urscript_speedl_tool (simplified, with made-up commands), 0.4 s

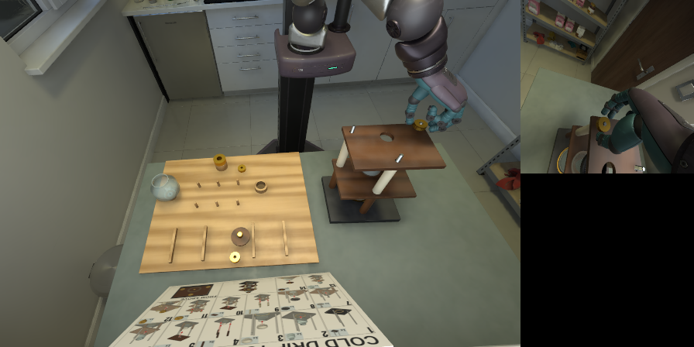R 345 380 398, -2 100 -1, 93 2 -37, 32, tips 15 23 124, 24 70 125, 6 71 125, -10 40 66, -21 39 59. Base. Camera 662, -4 82 58, 100 5 0

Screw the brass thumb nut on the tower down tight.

speedl(in_tool([0.000, -0.001, 0.009, 0.00, -0.01, -0.91]), a=5)
rq_move(169)
set_thumb([0.000, 0.000, 0.000])
set_index([0.000, 0.000, 0.000])
set_middle([0.000, 0.000, 0.000])
set_ring([0.000, 0.000, 0.000])
set_little([0.000, 0.000, 0.000])
set_base([0.000, 0.000, 0.000])
